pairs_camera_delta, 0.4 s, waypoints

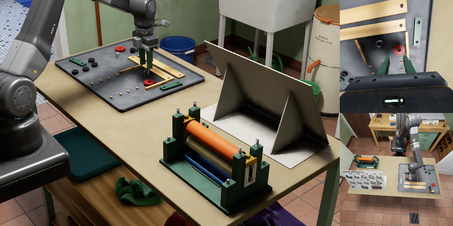R -90 -188 1868, 1 86 51, 57 41 -71, 38. Base. Camera 890, -1 -86 -51

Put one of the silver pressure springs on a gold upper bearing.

position x=-4 y=-8 z=+75 rotation rx=+0.3 ry=+0.0 rz=+0.0 grip=+3 | base forward=+0 left=+0 turn_left=+0.0
